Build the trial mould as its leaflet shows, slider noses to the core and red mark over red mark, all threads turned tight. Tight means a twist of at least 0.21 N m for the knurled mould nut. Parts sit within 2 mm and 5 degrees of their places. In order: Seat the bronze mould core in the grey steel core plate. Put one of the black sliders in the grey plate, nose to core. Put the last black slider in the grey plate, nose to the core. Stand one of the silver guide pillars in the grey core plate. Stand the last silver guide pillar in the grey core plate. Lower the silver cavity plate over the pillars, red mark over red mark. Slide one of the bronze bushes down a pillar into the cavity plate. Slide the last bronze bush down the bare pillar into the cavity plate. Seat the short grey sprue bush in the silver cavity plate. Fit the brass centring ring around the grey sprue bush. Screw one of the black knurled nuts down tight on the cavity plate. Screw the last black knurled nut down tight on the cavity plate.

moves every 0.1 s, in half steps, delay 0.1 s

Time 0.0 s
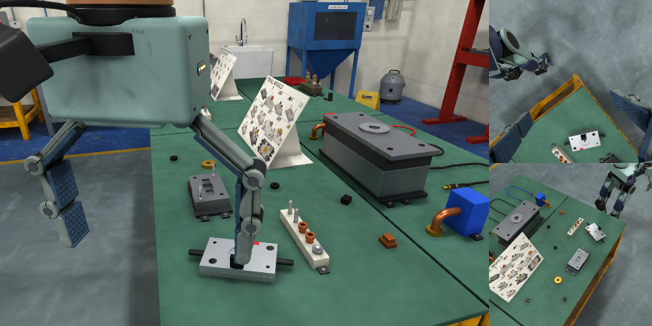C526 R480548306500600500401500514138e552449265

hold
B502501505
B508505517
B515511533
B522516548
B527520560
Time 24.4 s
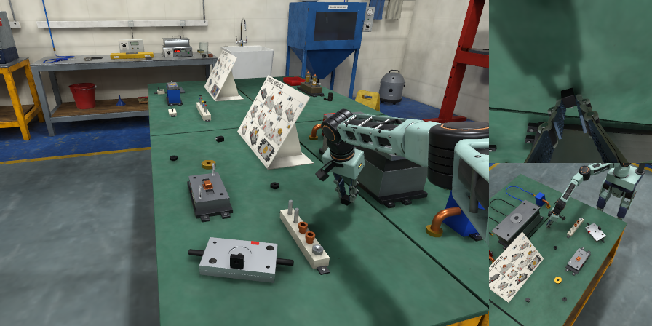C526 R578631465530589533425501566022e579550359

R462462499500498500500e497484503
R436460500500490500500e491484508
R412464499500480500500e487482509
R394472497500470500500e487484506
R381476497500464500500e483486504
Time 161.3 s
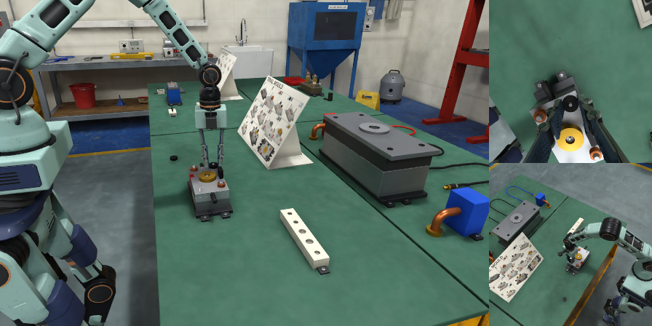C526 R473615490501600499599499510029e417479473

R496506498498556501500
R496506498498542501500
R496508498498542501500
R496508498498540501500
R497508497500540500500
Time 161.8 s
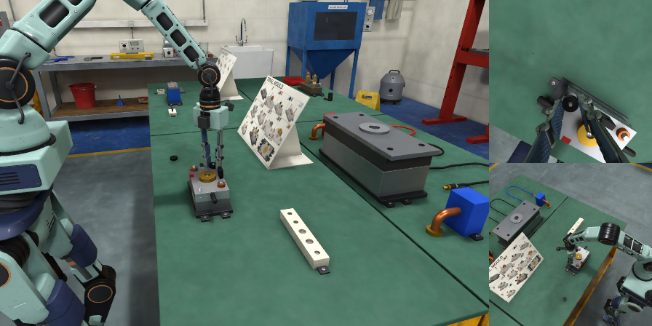C526 R473615490501600499588499452029e414481479

R496506498500542500500
R497506497498540501500
R499506498498530501500
R499506498498520501500
R500500500500492500500
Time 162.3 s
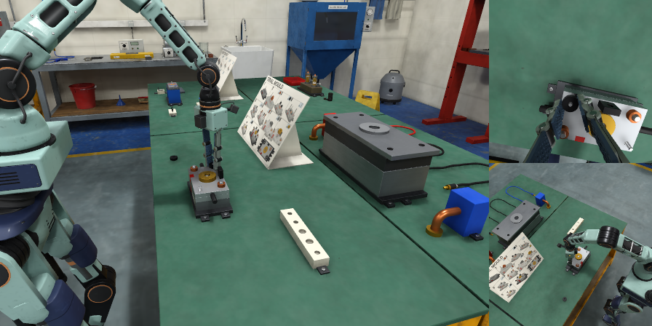C526 R473615490501600499569499427028e412482482

hold
hold
hold
hold
R500500500500508500500
R500500500500516500500
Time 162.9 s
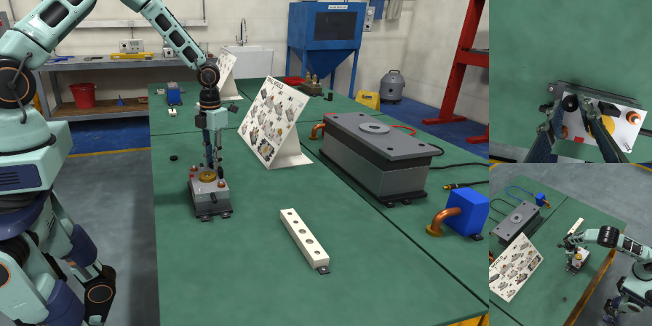C526 R473615490501600499570499429028e412482482

R500500500500514500500
R500500500500508500500
hold
hold
R500500500500504500516
hold
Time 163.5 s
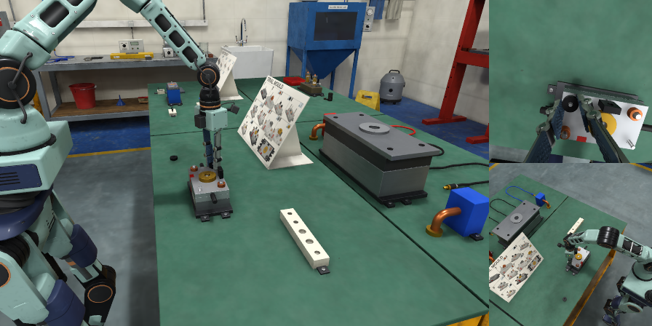C526 R473615490501600499566499425028e412482482

hold
hold
hold
R500498500
R500492500
R500482500
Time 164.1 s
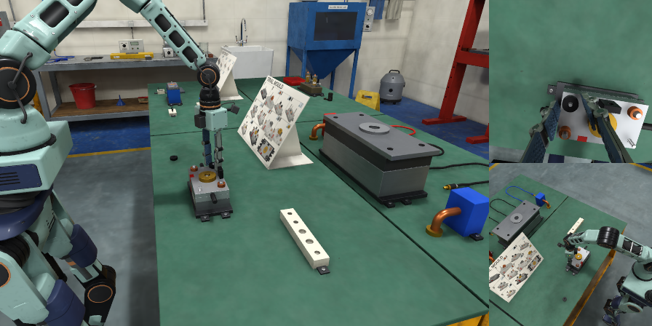C526 R473615490501600499564499424044e412482483

R494472505500498500500
R483464517500496500500
R472462532500482500500
R463470546500458500500
R460482548500440500500
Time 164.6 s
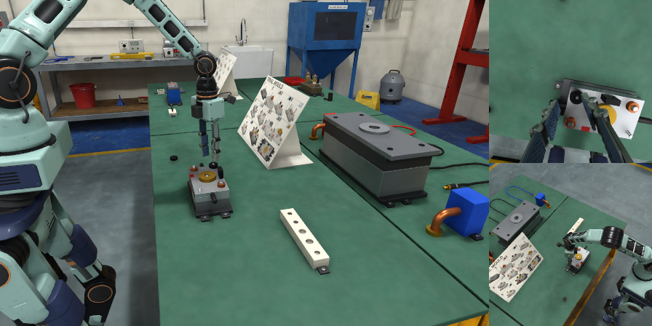C526 R470607494501600500569499428044e406477482

R461490547500432500500
R466492543500430500500
R464494544500428500500
R463496546500428500500
R461500544500428500500
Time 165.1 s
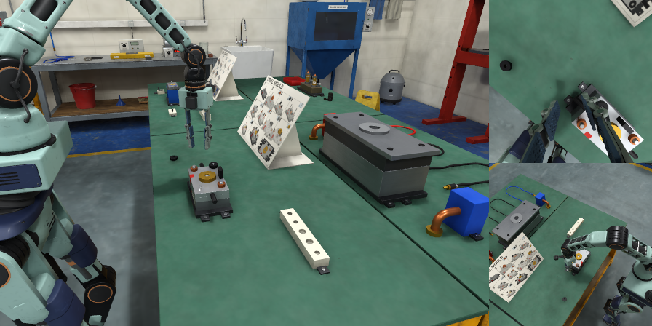C526 R459604506501600500598499482044e401473480

R463500543500428500500
R464502541500428500500
R466502543500428500500
R464504544500428500500
R463508543501430502500
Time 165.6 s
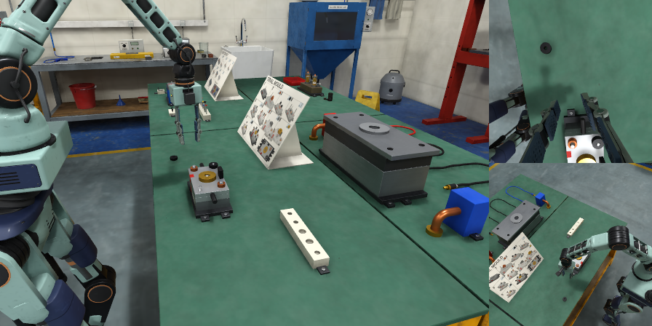C526 R449604518501600500587499549044e399472480

R463510543501428502500
R466512543500428500500
R466514543500428500500
R464516541500428500500
R467520539503428500500
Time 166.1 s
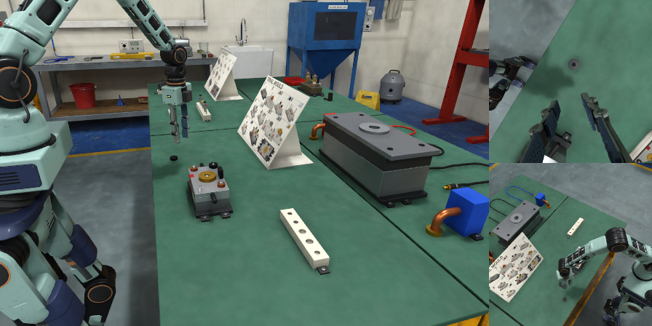C526 R440607530501600500536500593044e400474483

R466526537503430500500
R472528535500436500500
R472536532500446500500
R477546525500462500500
R483546517501478502500
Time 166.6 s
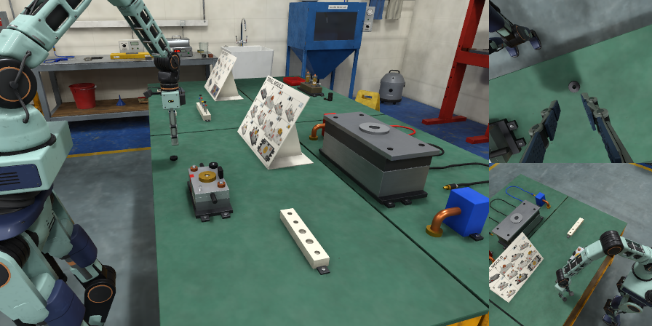C526 R432614540500600500475500597044e403480487

R491536511
R498520504502498499500
hold
hold
R502500499
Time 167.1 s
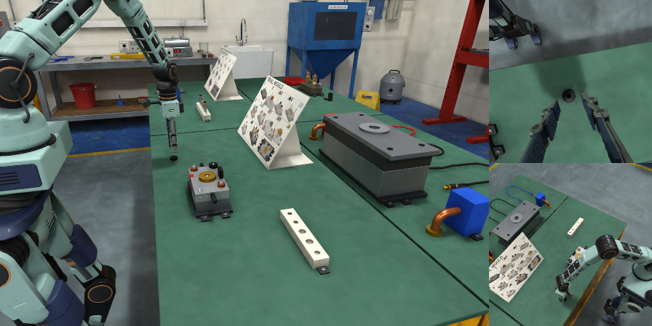C526 R429622543500600501465499593044e405486491

hold
R500504497
R499512496
R499526496498498501500
R500542497497498500500
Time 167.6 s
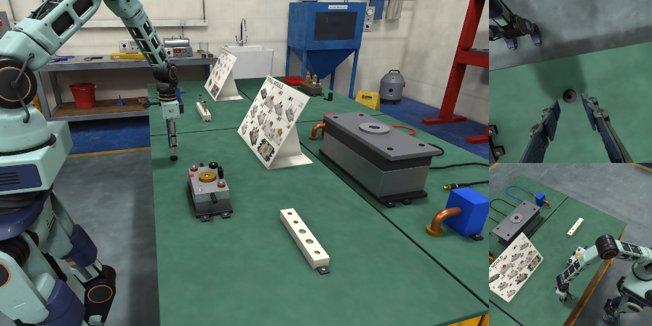C526 R429623543500600501465499594044e405486491

R502544499
R500534500
R500518500500500500500
hold
hold
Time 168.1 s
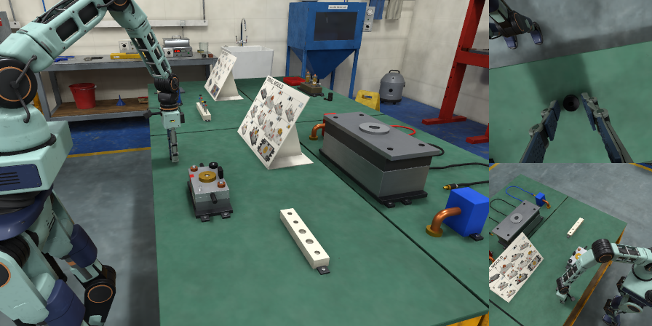C526 R429633542500600499464501593044e407492495

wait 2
R500500500500500500460
R500500500500500500460
R500500500500500500460
R500500500500500500463
hold
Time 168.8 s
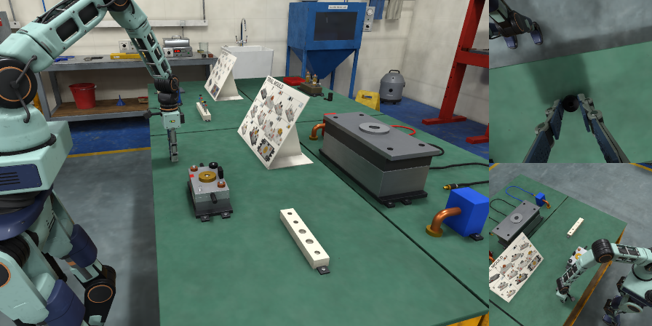C526 R429633542500600499464501593028e407492495

hold
R500494500
R500482500
R505464493500496500500
R510448481500492500500
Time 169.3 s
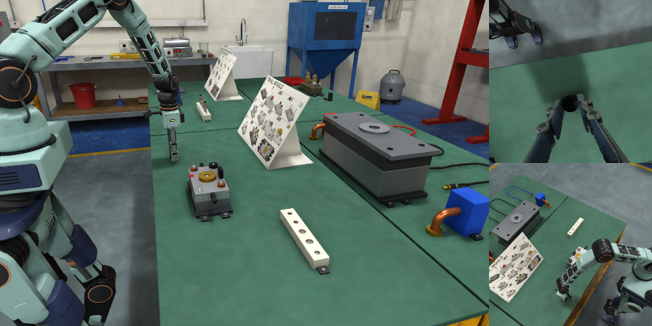C526 R429631542500600499464501593028e406491495

R515440463500476500500
R524440445500452500500
R528450431500436500500
R529462427498428501500
R532470427497424500500
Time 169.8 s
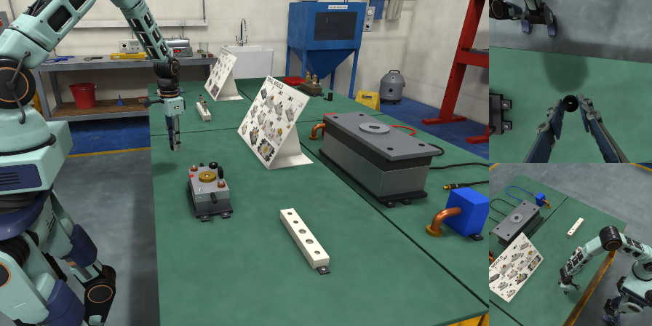C526 R434616530501600500435500576028e409478481

R532476427499424498500
R532480424500424500500
R534482423500422500500
R534486423499422498500
R532490424499424498500
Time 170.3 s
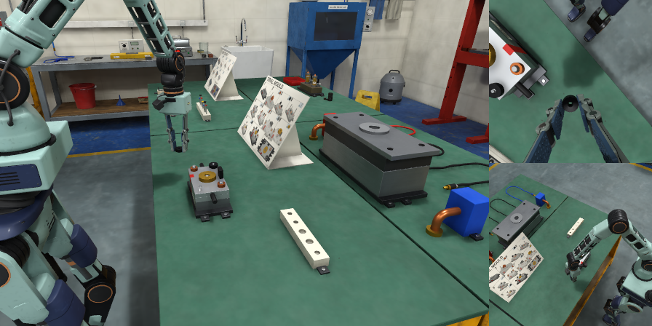C526 R443610509501600500401501513028e416471461

R532492421500422500500
R535492422500422500500
R534494420499422498500
R532496421499422498500
R532496421500422500500
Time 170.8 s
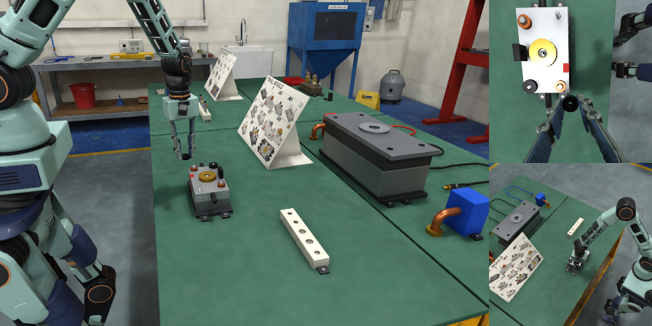C526 R451608488501600500417501444028e422469441

R534498420500422500500
R534500417500424497500
R536500416500428497500
R534502420499444498500
R534504426500466500500
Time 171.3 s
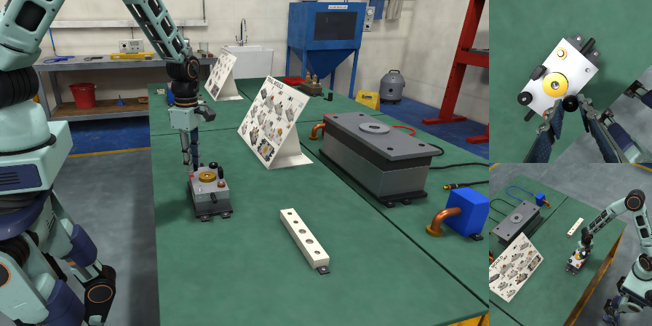C526 R459607468501600501467502405028e424470420

R525506444500486500500
R515510466
R507508483
R503504495
R500500500499498498500
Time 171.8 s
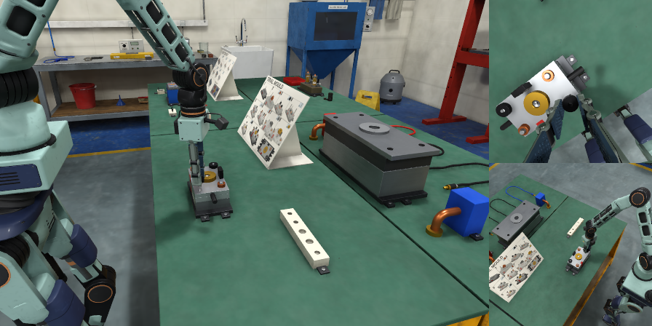C526 R465609453500600502489502401028e425473410

R498500501
hold
R500502500498500501500
R503506500
R503510500497500503500e513512499
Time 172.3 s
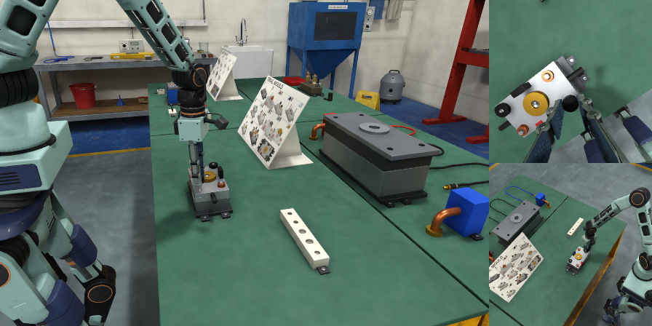C526 R465609453501600501490501401028e425473410

R503512500e514514501
R501512502e511510504
R500510500e507506505
R498510501e505506503
R498510501
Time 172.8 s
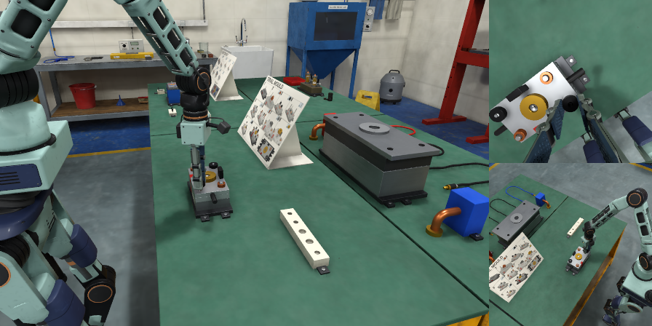C526 R466612453499600499490499401028e428476411

R500512500
R500510500
R500500500
hold
hold
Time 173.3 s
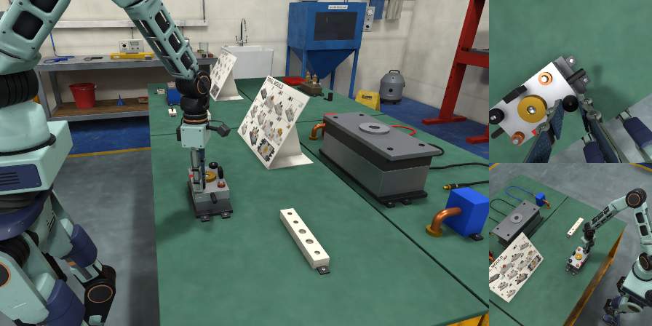C526 R466614453500600499490499400028e429477411

hold
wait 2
R498500501500516500500
R498500501500536500500
R498500501498568501500
R498500501498598501500
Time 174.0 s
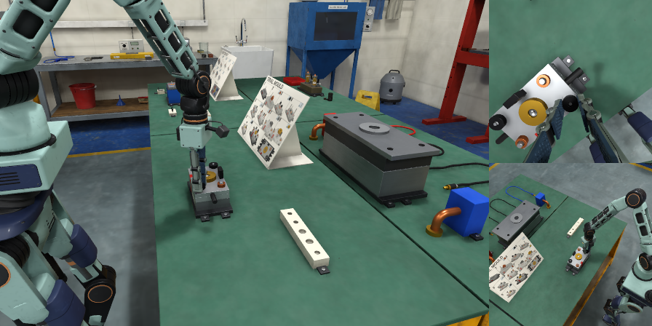C526 R466614453500600499481499402028e429476413

R498502501498612501500
R498502501498614501500
R497502500500616503500
R497502500500614503500
R497502500500614503500
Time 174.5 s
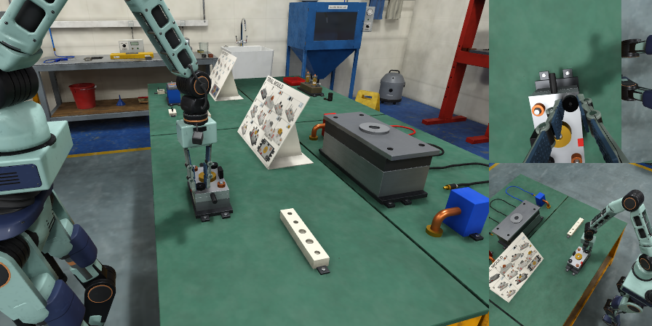C526 R466614453499600500405499468028e426472423

R497502500500614503500
R497504500500614503500
R497504500500614503500
R497504500500616503500
R497504500501616504500
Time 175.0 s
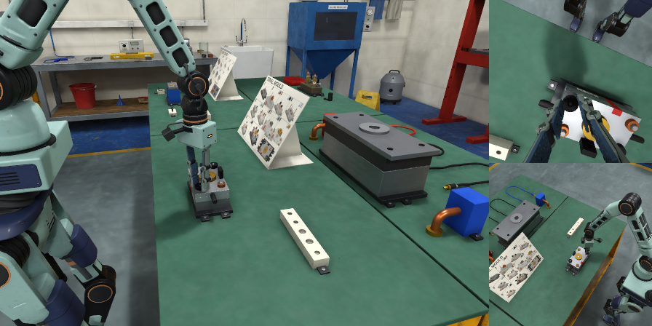C526 R466614453501600501427500568028e424469434

R497504500501616504500
R496504501500614503500
R496504501500614503500
R496504501501614502500
R497504500501614502500
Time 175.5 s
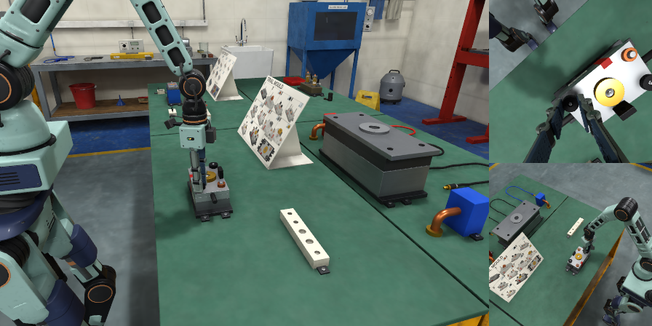C526 R466614453501600501516499599028e421469445

R497504500501616502500
R497504500501614502500
R497504500498614501500
R497504500498614501500
R496506498500614500500
